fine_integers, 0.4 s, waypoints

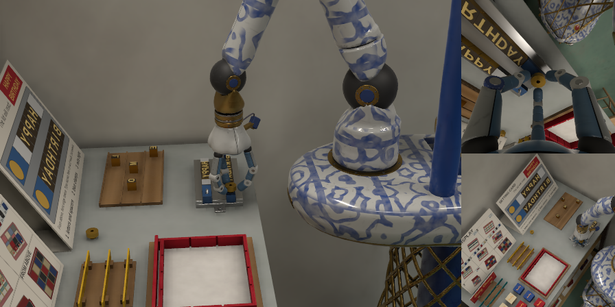R 353 -10 49, 0 -1 -100, -30 95 -1, 31, tips 0 -23 147, 20 12 147, -21 12 146. Base. Camera 454 1406 851, -6 -89 -46, -100 8 -2
35301,-979,4933,4712,-31014,172,3067,0,-2328,14677,1987,1174,14676,-2060,1160,14648,0,0,0

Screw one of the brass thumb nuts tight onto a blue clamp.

35268,-989,4889,16883,-26422,74,2221,0,-1829,14677,1488,874,14676,-1660,959,14648,0,-2,0
